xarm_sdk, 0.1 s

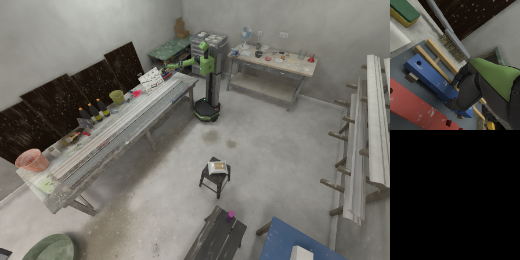R 431 -744 770, -29 -10 -95, 35 -94 -1, 36, tips 15 21 125, 21 72 125, 4 72 125, -12 73 122. Base. Camera 1548 1851 2388, -36 -54 -76, -81 59 -4
arm.set_servo_cartesian([430.7, -743.9, 769.5, -179.3, 17.8, 20.7])
arm.set_gripper_position(319)
arm.move_thumb(15.1, 21.2, 124.6)
arm.move_index(21.0, 72.1, 125.1)
arm.move_middle(4.0, 72.4, 125.2)
arm.move_ring(-12.3, 73.1, 121.9)
base.move(0.0, 0.0, 0.0)

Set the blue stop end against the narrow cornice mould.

arm.set_servo_cartesian([431.6, -743.9, 754.0, -180.0, 16.8, 20.5])
arm.set_gripper_position(321)
arm.move_thumb(15.2, 20.5, 123.8)
arm.move_index(21.0, 72.3, 125.1)
arm.move_middle(4.0, 72.9, 124.8)
arm.move_ring(-12.3, 72.7, 121.9)
